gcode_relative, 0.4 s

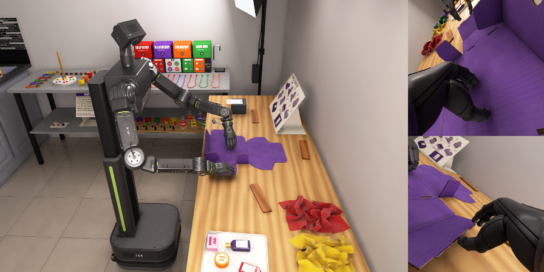R 557 -270 50, 27 32 -91, 87 33 37, 37, tips 23 16 105, 18 65 106, 3 66 105, -10 67 103, -23 68 92. L 570 56 15, 1 0 -100, -26 96 0, 50, tips 12 -8 104, 18 -71 105, 4 -70 105, -10 -71 102, -23 -73 92. Base. Camera 566 -1559 1037, -7 86 -51, 100 7 -3

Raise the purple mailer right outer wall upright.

T1 G91 G1 X0.1 Y-1.7 Z-3.7 A-0.2 B-0.1 C-0.9 S40.1
T1 M100 (thumb) -7.6 -1.2 0.1
T2 G91 G1 X0.0 Y0.0 Z0.0 A0.0 B0.0 C0.0 S52.0
